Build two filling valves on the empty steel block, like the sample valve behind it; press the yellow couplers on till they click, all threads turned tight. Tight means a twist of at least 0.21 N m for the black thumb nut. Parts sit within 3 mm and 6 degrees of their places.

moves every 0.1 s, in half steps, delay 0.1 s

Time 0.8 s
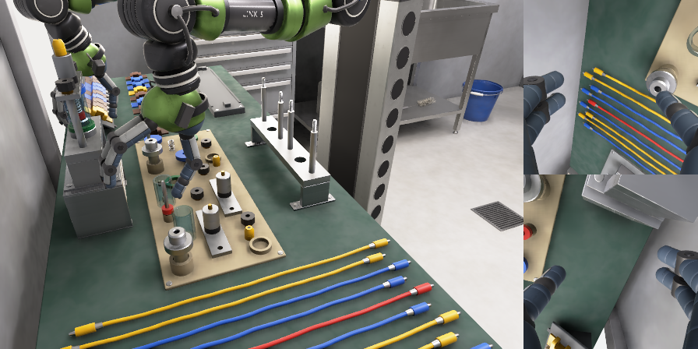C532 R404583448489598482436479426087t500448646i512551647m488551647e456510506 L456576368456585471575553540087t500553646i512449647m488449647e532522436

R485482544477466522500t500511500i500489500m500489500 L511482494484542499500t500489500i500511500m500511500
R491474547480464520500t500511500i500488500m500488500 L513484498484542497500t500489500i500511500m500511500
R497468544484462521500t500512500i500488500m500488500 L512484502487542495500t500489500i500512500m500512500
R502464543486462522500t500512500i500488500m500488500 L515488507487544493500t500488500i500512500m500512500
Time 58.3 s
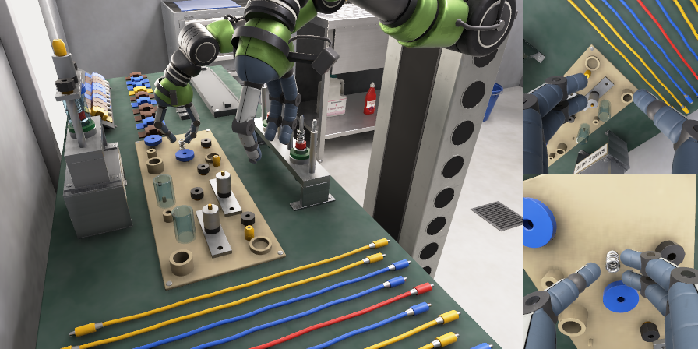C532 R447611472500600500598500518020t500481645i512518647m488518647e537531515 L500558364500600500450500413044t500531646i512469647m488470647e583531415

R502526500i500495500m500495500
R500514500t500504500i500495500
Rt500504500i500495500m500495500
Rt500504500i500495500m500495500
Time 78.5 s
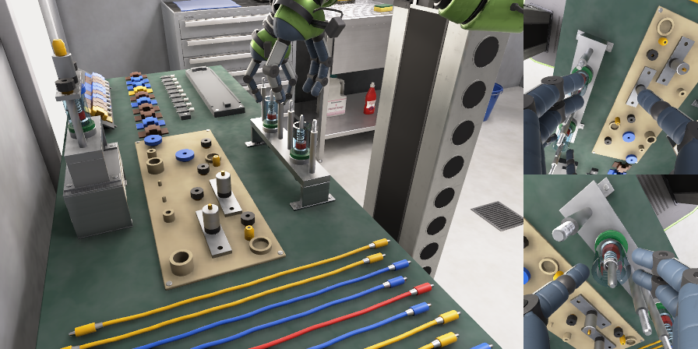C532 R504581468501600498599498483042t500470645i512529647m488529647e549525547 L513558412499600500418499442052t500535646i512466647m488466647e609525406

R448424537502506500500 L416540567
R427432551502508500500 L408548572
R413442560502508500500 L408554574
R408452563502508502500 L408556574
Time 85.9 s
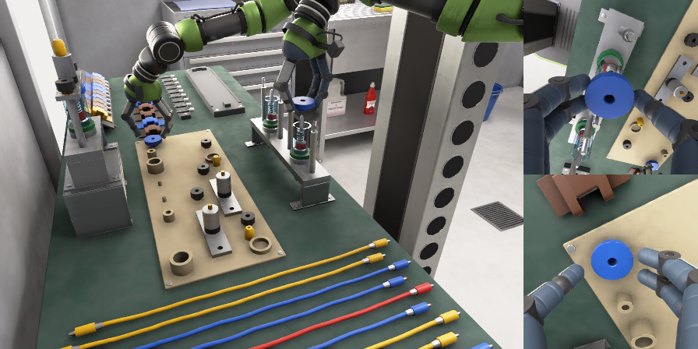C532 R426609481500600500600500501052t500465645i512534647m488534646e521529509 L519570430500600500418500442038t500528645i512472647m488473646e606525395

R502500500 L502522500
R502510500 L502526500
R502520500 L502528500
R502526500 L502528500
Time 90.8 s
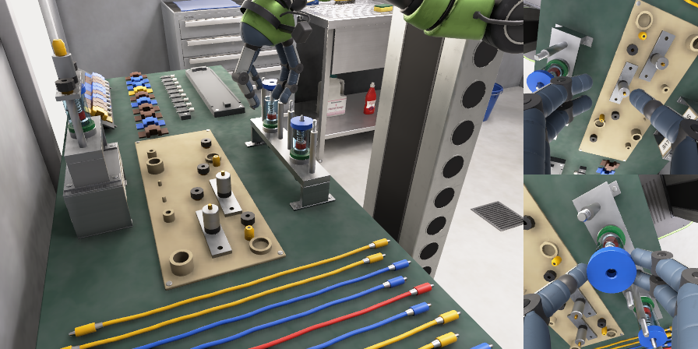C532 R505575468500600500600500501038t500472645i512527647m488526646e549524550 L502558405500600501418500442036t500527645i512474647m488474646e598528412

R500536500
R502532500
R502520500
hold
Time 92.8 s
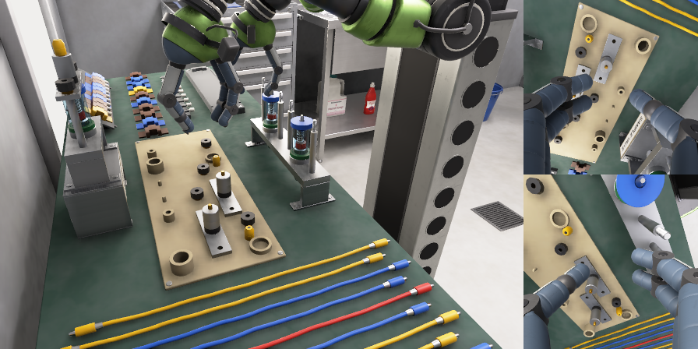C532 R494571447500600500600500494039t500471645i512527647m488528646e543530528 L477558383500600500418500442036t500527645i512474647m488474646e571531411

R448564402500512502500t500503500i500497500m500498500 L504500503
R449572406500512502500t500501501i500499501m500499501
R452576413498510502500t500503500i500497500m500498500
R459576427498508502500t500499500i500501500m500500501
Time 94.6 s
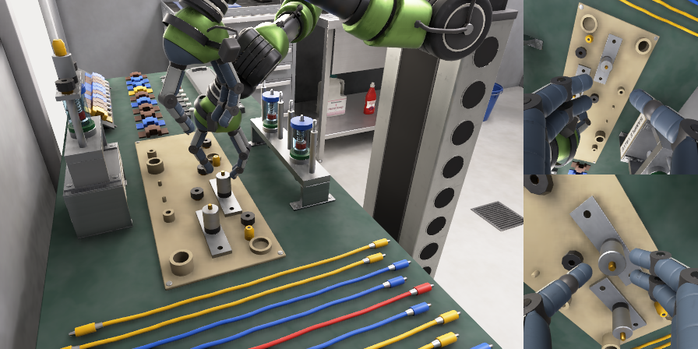C532 R478602419500600500599500483036t500473645i512526647m488526647e529528493 L478558383500600500418500442036t500527645i512474647m488474646e572531411

R502532500t500505500i500495500m500495500
R500516500t500505500i500495500m500495500
Rt500505500i500495500m500495500
Rt500505500i500495500m500495500
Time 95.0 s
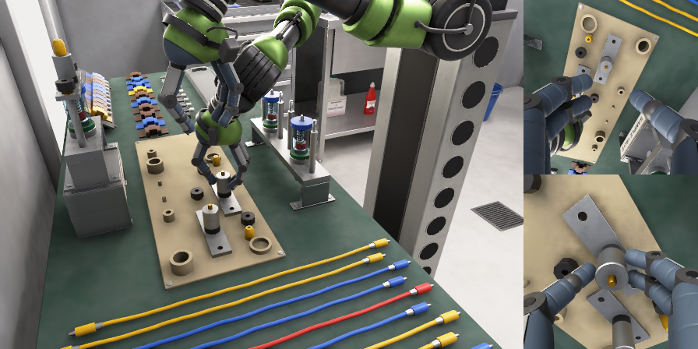C532 R478607418500600500599500483027t500478645i512522647m488522647e528527492 L478558383500600500418500442036t500527645i512474647m488474646e572531411

Rt500502500i500499500m500495500
Ri500498499m500499499
Rt500506498i500495498m500496498
Rt500511496i500491497m500493497
Rt500510497i500492498m500493498
R504490503t500509497
R503474505i500492498m500493498
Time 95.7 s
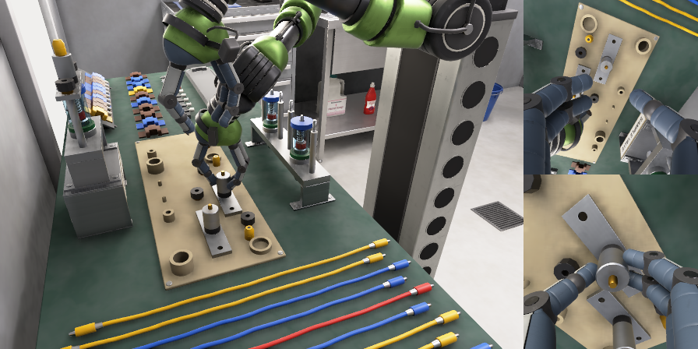C532 R478608418500600500599500483022t500481645i512520647m488519646e528527491 L478558383500600500418500442036t500527645i512474647m488474646e572531411

R508452512t500509497
R512430523m500492498
R523416539t500510496i500491497 L501508504500498500500
R530408553t500511496i500490497m500491497 L498526510500496500500
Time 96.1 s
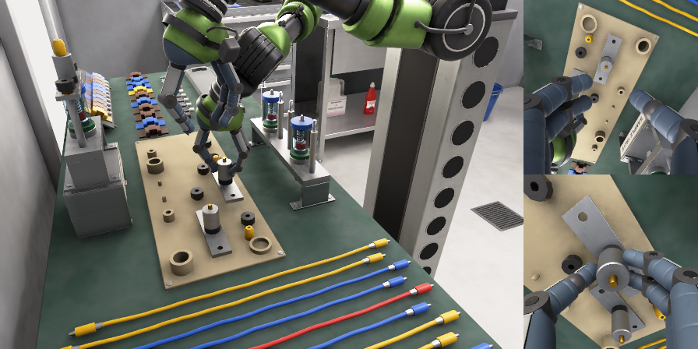C532 R479599421500600500599500483022t500481645i512520647m488519646e529528495 L478558383500600500418500442036t500527645i512474647m488474646e572531411

R536406566t500512496i500489497m500490497 L495552515500492500500
R541408573 L494578521500486500500
R542414578 L493602525500480500500
R543418580i500489496 L493616525500474500500
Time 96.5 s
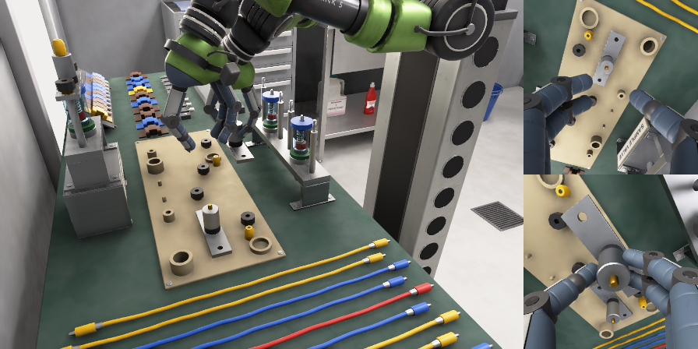C532 R485582432500600500599500483022t500481645i512520647m488519647e535530508 L477568385501600500422501437036t500527645i512474647m488474646e573531411

R545422582 L493620523500474502500
R547424585 L494614519500476502500
R548428587 L497596516500482502500
R550434589502498500500 L498572510500488502500
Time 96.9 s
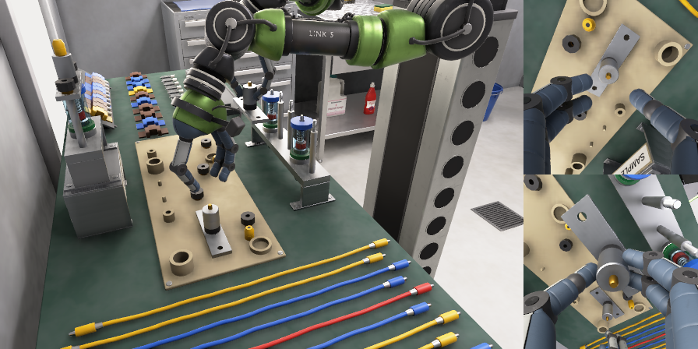C532 R493568447500600500599500483021t500481645i512520647m488519646e540531521 L475590389500600500433501426036t500527645i512474647m488474646e573531412

R550444587 L499546506500492502500
R549454585 L502522502
R541474571
R529498551500500498500 L502500500
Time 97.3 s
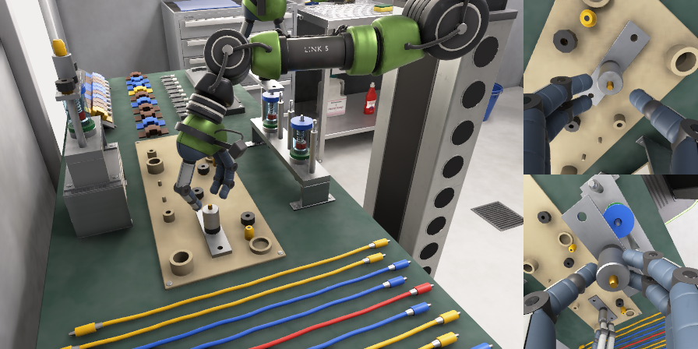C532 R502558464499600500599501484021t500481645i512520647m488519646e546527540 L475598390500600500436500423036t500527645i512474647m488474646e571531412

R519512528
R510510512
hold
hold
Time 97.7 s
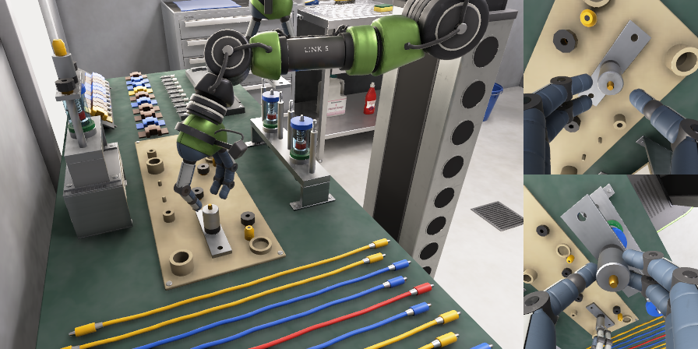C532 R504560468500600500599500484021t500481645i512520647m488519646e547526544 L475598390500600500436500423036t500527645i512474647m488474646e571531412

hold
R500504500500500498500
R500510500 L504502501
R500518500498502498500 L504518499
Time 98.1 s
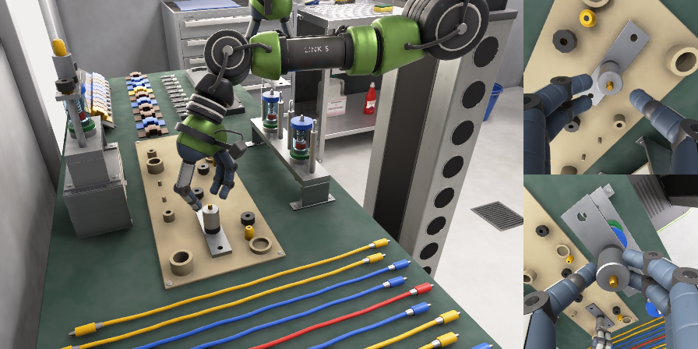C532 R504560468501600500599499484021t500481645i512520647m488519646e547526544 L475598390500600500436500423036t500527645i512474647m488474646e571531412

R502524500 L504536499
R502528500 L502548498
R502530500 L502548498t500496500i500504500m500504500
R502530500 L502534500i500505500
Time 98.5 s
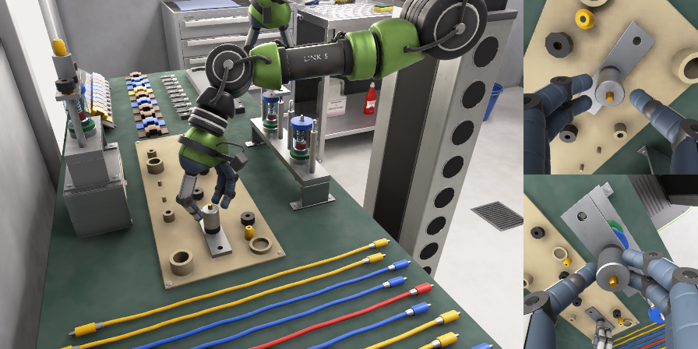C532 R504565468502600500599498483021t500481645i512520647m488519646e548526545 L475604390500600500436500423036t500527645i512474647m488475646e571530412

R504526501 L502516500500500500500t500495500i500505500m500504500
R504516501 Lt500495500i500505500m500504500
Lt500496500i500505500m500504500
Lt500498500i500505500m500504500
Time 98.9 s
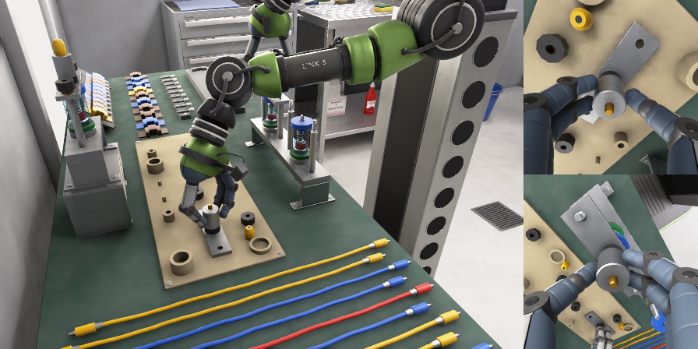C532 R504569468502600500599498483021t500481645i512520646m488519646e548525546 L475608389500600500436500423024t500521645i512480647m488480646e569530412

Lt500499500i500501500m500499500
Lt500495498i500504498m500503499
R502502500t500509497i500492498m500493498 Lt500490496i500507497m500507498
Rt500503499i500497499m500497499 Lt500486495i500510496m500510497
R502500500t500499500i500501500m500501500 Lt500488496
R502498500t500498500i500502500m500502500
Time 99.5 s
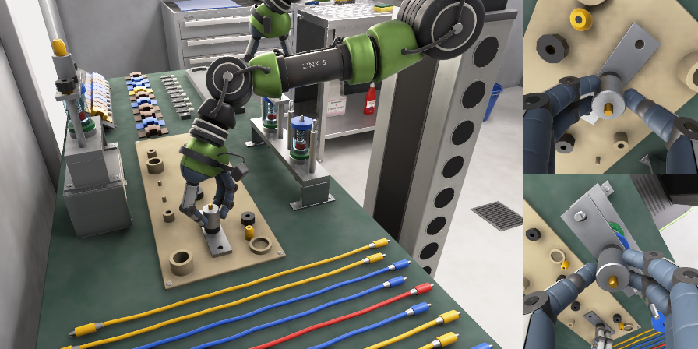C532 R504569468502600500599498483023t500480645i512520647m488519647e548525546 L475608389500600500436500423021t500520645i512482646m488481646e569530412

R502496500t500497500i500503500m500503500
R502490500t500496500i500504500m500504500
R502482500t500495500i500504500m500505500
R502466502
R501454496
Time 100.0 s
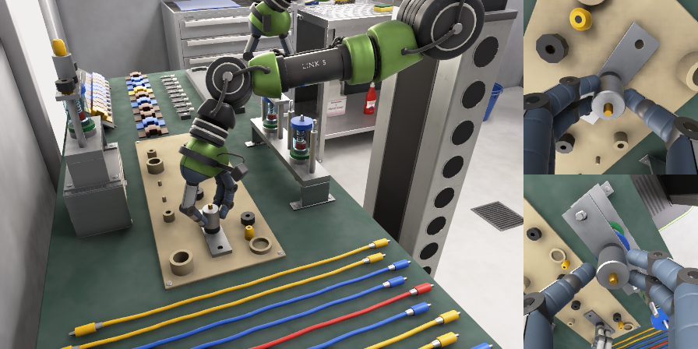C532 R504568467502600500599498483032t500475645i512524647m488523647e548525545 L475608389500600500436500423021t500519645i512482646m488481646e569530412

R494458470500498500500
R481478439500496500500i500499500m500499500
R466510416502494500500t500504499i500496499m500496499
R452540411502492500500t500500501i500499500m500499500
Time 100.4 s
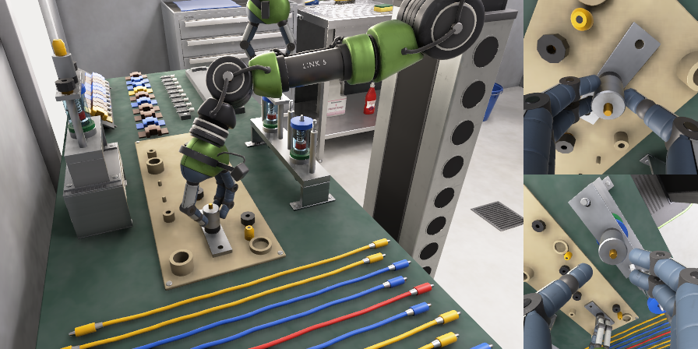C532 R503561463502600499599498485036t500473645i512526647m488526647e546527539 L475608390500600500436500423021t500519645i512482646m488481646e569530412

R441562417500492500500t500505499i500496499m500496499
R432574432500492502500t500499500i500501500m500501500 L502496500
R427582447498490502500 L504482503
R422586460498490502500 L507464505
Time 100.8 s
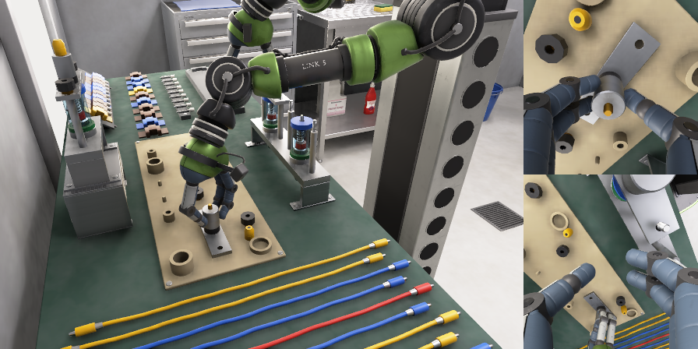C532 R493571448502600501599498489029t500476645i512523646m488523646e541530524 L475608389500600500436500423021t500519645i512482646m488481646e569530412

R420590474498490502500 L517438516
R418592484499490504500 L530420526
R421594497499492504500 L545408539
R426592504499492504500 L556406548
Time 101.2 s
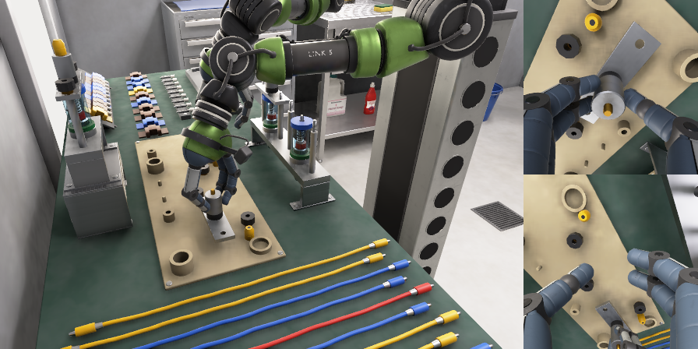C532 R478587442502600501600498495033t500474645i512524646m488524646e538531515 L477599391500600500436500423021t500519645i512482646m488481646e574531412

R437586510498494502500 L565408555
R453578511498494502500 L568412560
R469562510 L571416563
R484546507 L573420565
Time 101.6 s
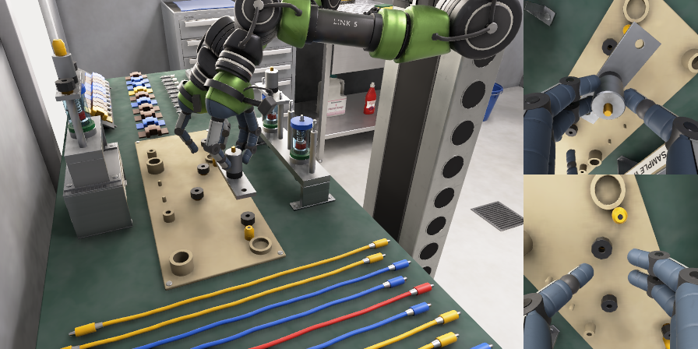C532 R466602442501600500600499500033t500474645i512524646m488524646e534530510 L487582401499600500436500423021t500519645i512482646m488481646e585530412

R495526503 L575424566
R500510502 L576426568
R502502502 L580432571
L582438571
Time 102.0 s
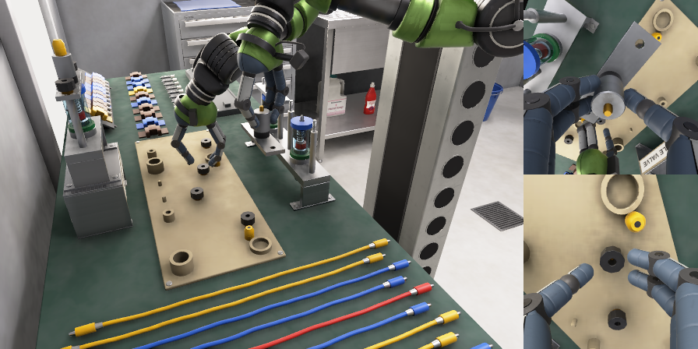C532 R464609443500600500600500500033t500474645i512524646m488524646e533530508 L500568412499600500436500423021t500519645i512482646m488481646e595529409

L580450569
L573462565i500509497m500510496
L557486550
L538506534
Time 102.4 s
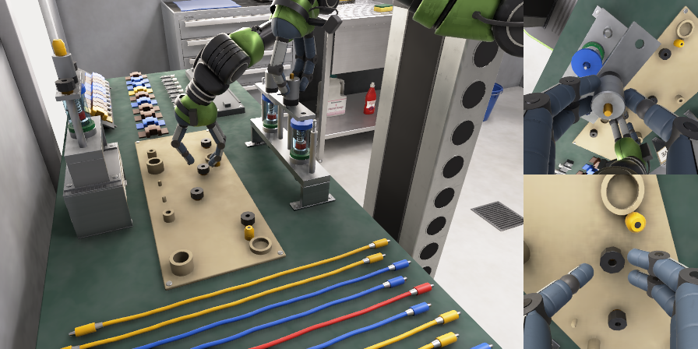C532 R464609443500600500600500500033t500474645i512524646m488524646e533530509 L514559425499600500436500423021t500519645i512482646m488481646e600527401

L521514518
hold
hold
hold
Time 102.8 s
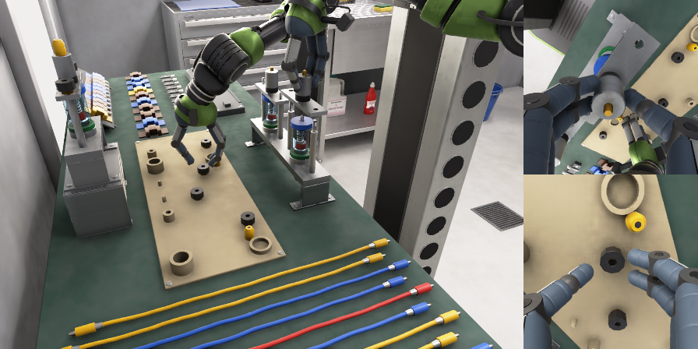C532 R464609443500600500600500500033t500474645i512524646m488524646e533530508 L519560429500600500436500423021t500519645i512482646m488481646e600527398

hold
hold
L502504500500502498500
R502500500 L500510500501502496500t500491497i500508497m500509497
R502510500 L500518502501502496500t500492498i500507498m500508498
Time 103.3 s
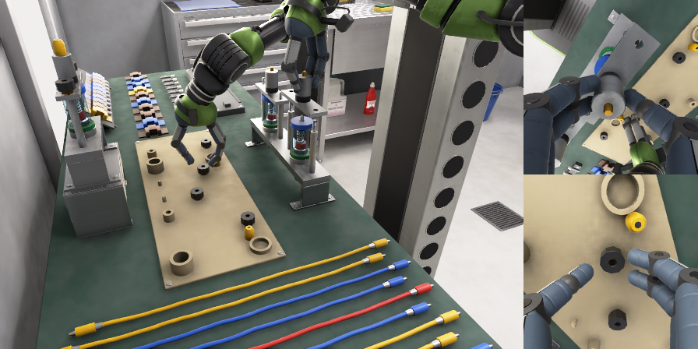C532 R464609443500600500600500500033t500474645i512524646m488524646e533530508 L519561429501600501436501423021t500519645i512482646m488481646e600527398

R502522500 L502524502
R502530502 L502528502t500492498m500507498
R504530503t500503500i500497500m500497500 L504530501i500506498
R502520502t500504500i500496500m500496500 L502528500t500492498
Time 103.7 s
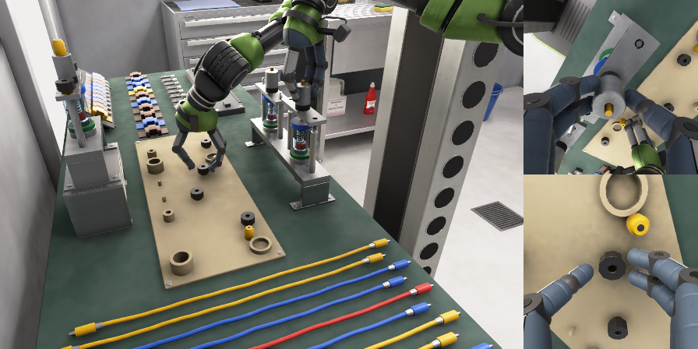C532 R464613443500600500600500500033t500474645i512524646m488524646e532530508 L519565429502600501435502424021t500520645i512482646m488481646e601527398

R502510500i500496500 L504526501
Rt500504500i500496500m500496500 L502516500t500493498
Rt500504500i500496500m500496500
Ri500496500m500496500 L502502502
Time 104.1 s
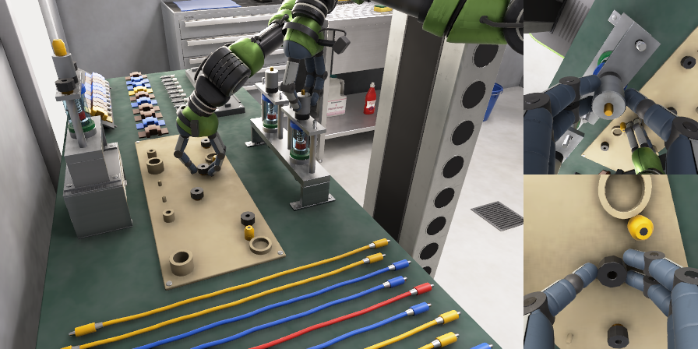C532 R464615443500600500600500500023t500480645i512519646m488519646e531530507 L519569429502600501435502424021t500520645i512482646m488481646e602526397

Rt500501500i500496500m500496500
Rt500499500i500496500m500501500
Rt500502500i500499500m500499500 Li500505499m500506498
R501488504t500506498i500498499m500497499 Lt500497499i500502499m500503499
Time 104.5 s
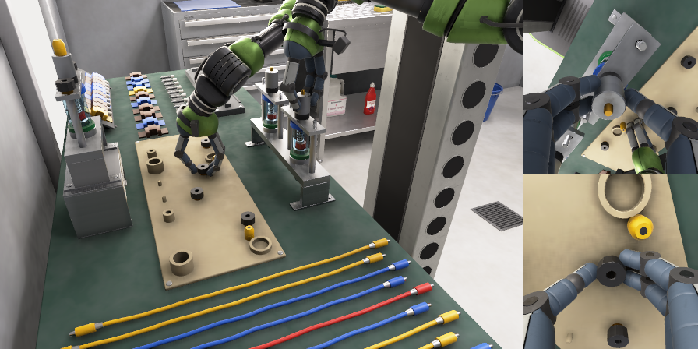C532 R464615443500600500600500500022t500479645i512517647m488518647e531530507 L519569429502600501435502424021t500520645i512482646m488481646e602526397

R501472506500498500500t500508498i500497499m500495499 L502500500t500501500i500499500m500499500
R502448519500496500500t500505499i500498499m500497499 L502498500t500502500i500498500m500498500
R503430535502492500500t500504499i500496499m500496499 Lt500503500i500497500m500497500
R508416554500490500500i500496498 L502492502t500504500i500496500m500496500
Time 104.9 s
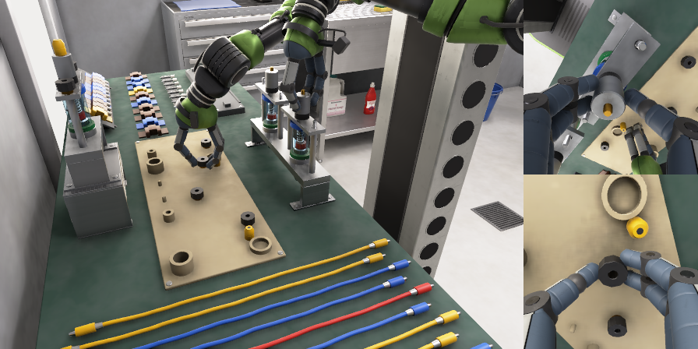C532 R464607445500600500600500503019t500481645i512518647m488518647e534531511 L519569429502600501435502424026t500522645i512480646m488478646e602526397

R513410570500486500500t500505498i500495498m500495498 L502486502t500505500i500495500m500496500
R521408578500484500500t500506498i500495498 L502470502
R531410581502482500500t500507497i500494498m500494498 L502456500
R539414579502482500500 L490440498500504500500
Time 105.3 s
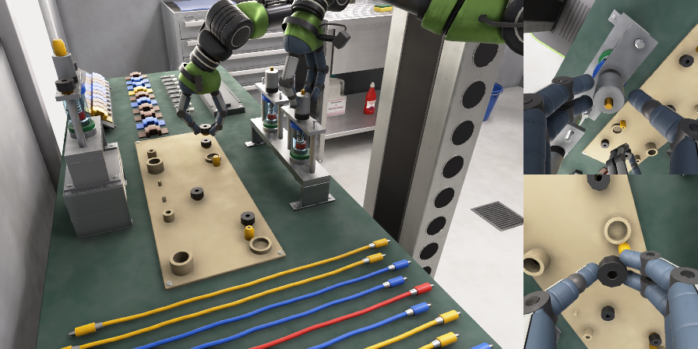C532 R466593456500600500599500510019t500482645i512517646m488517646e541531519 L519566429502600501435502424034t500526645i512475647m488475646e601527398

R548416577500482500500 L473432495500508500500t500499500i500501500m500501500
R559420573500482500500t500507498m500494498 L443454491500512500500t500497500i500502500m500502500
R568422566500482500500 L415492485498516502500t500499500i500501500m500501500
R580428559500482500500 L400532480498518502500
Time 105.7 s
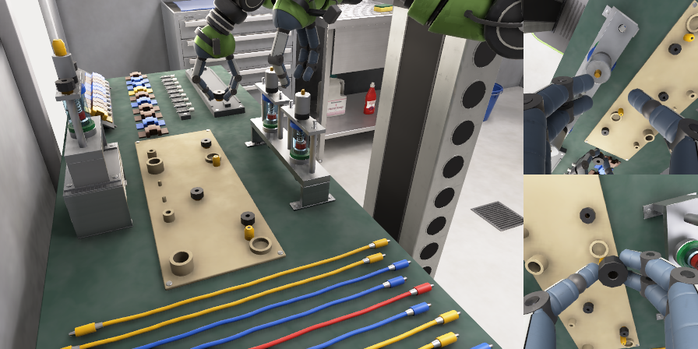C532 R475578470500600500598500522018t500482644i512517646m488517646e554528530 L512557428502600501432502427032t500525645i512476646m488476646e597528402

R588434550500482500500 L396556480500522502500
R594448539500486498500 L400572480500524502500
R594462529502488498500 L406580481500526502500
R578484515500492498500 L412586483500526502500
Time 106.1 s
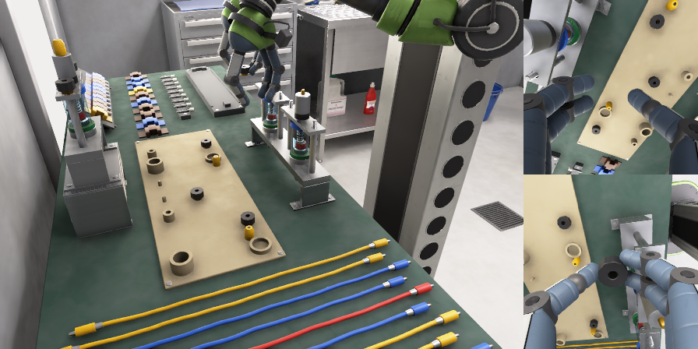C532 R493566479500600500595500532018t500482645i512517646m488517646e568520548 L492568424502600500421502439033t500526645i512476646m488476646e585530410

R556504507500494500500 L416588483499526504500
R530514502 L418592484501526504500
R514510501 L422596485501526504500
L428600484502524502500
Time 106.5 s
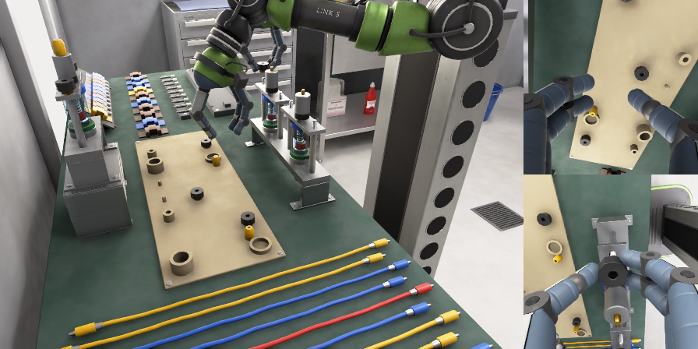C532 R500567481499600500594501535018t500482645i512517646m488517646e568517555 L478582421502600500413501450033t500526645i512476646m488476646e578531412

R502500498500500498500 L433600487500522502500
R502500498 L445594489500518502500
L459586492499514504500
L476570495
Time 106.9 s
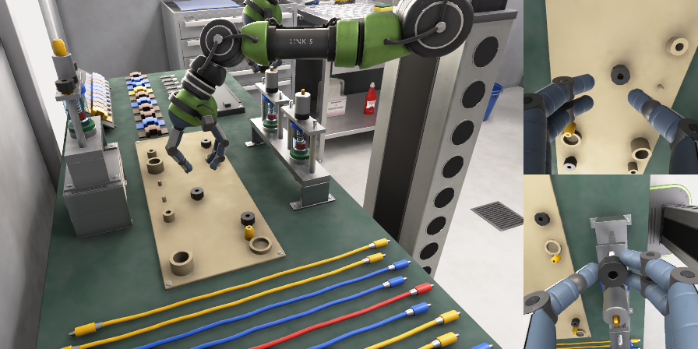C532 R500567480500600500594500535018t500482645i512517646m488517646e568517556 L466599418501600500408501462033t500526645i512476646m488476646e568530414

L488552500502506502500
L496532501
L500514500
hold
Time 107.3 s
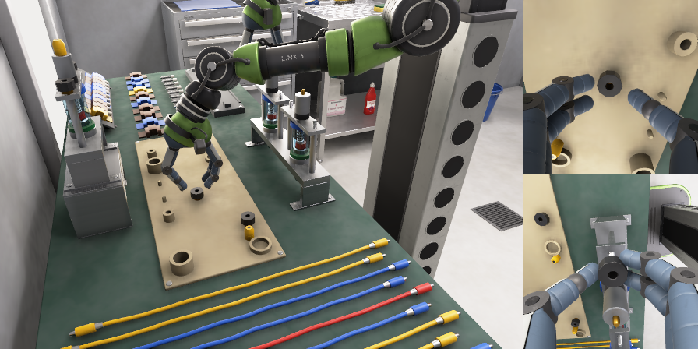C532 R500567481500600500594500535018t500482645i512517646m488517646e568517555 L464608418501600500406501465033t500526645i512476646m488476646e563530414

hold
R502504498 L502512498
R502512498 L503524496
R500518498 L505532497
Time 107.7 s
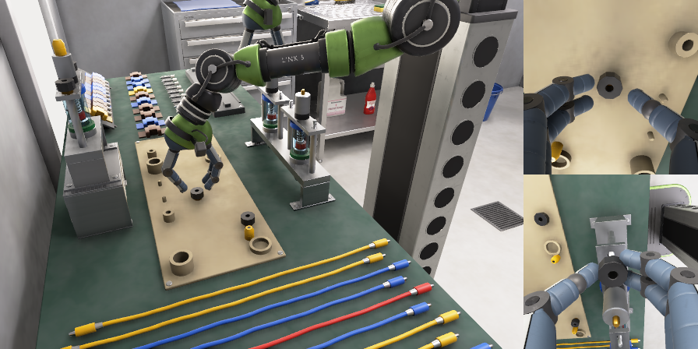C532 R500568480500600500594500535018t500482645i512517646m488517646e568517555 L464610418500600500406500465033t500526645i512476646m488476646e563530414

R500522498 L502528498t500496500i500504500m500504500
R502524498 L502520500t500495500i500505500
R502522500 L502510500m500504500
R504516501 Lt500495500i500505500m500504500
